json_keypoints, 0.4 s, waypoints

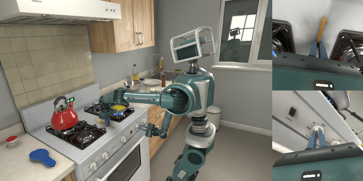R 433 11 830, 100 -2 0, -1 -58 81, 11. L 597 219 927, 1 0 -100, 12 99 0, 8. Base. Camera -197 987 1574, 52 -79 -33, -84 -53 -6
{"right": {"points": [313.0, 13.6, 830.1, 433.2, 19.9, 817.8, 432.7, 2.0, 842.9]}, "left": {"points": [596.1, 218.6, 1047.1, 598.4, 232.6, 927.1, 595.1, 204.4, 927.1]}, "base": [0.0, 0.0, 0.000]}

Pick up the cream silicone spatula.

{"right": {"points": [313.0, 13.6, 830.1, 433.1, 16.8, 822.1, 432.8, 5.0, 838.6]}, "left": {"points": [596.6, 218.2, 1079.5, 598.4, 228.0, 959.5, 595.9, 208.2, 959.5]}, "base": [0.0, -0.1, 0.000]}
